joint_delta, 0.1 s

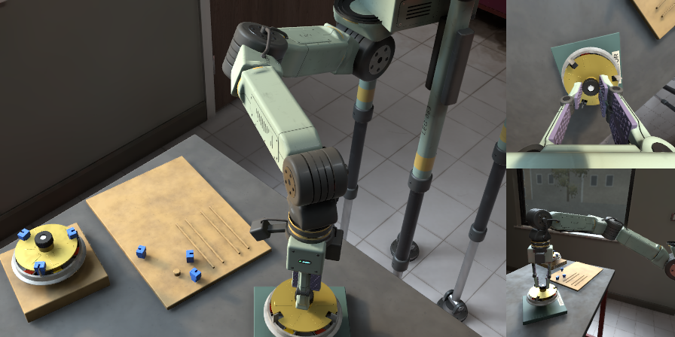R joints -19 114 -95 67 -66 95 120, 584 495 935, 0 0 -100, -55 -83 0, 28. Torso joints 574. Base. Camera 888 1048 1780, -27 -68 -68, -93 37 0

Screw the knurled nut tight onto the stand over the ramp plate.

R498517472499526484773472
